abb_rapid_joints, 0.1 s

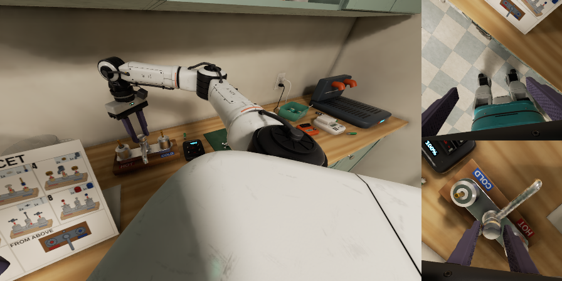R joints 96 57 -90 72 -89 96 -155, 527 -433 132, 0 -1 -100, 17 99 -1, 44. L joints 126 19 -82 103 -51 100 -89, 304 29 324, 0 0 -100, 0 -100 0, 128. Torso joints 395. Base. Head -71 39. Camera 97 -81 495, 25 -73 -63, -95 -32 0
T_ROB_R: MoveAbsJ [96.2,57.1,-90.1,72.4,-88.7,95.9,-155.1], vmax, fine, tool0;
T_ROB_R: g_MoveTo 44.1;
T_ROB_L: MoveAbsJ [126.2,18.8,-81.5,103.2,-51.5,99.8,-89.5], vmax, fine, tool0;
T_ROB_L: g_MoveTo 128.0;
Set_torso [395.2];
Set_base [0.0,0.0,0.0];
Set_head [-71.4,39.4];

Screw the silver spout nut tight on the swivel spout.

T_ROB_R: MoveAbsJ [95.9,57.2,-89.7,72.5,-88.9,96.0,-165.6], vmax, fine, tool0;
T_ROB_R: g_MoveTo 4.1;
Set_base [0.1,0.0,0.0];
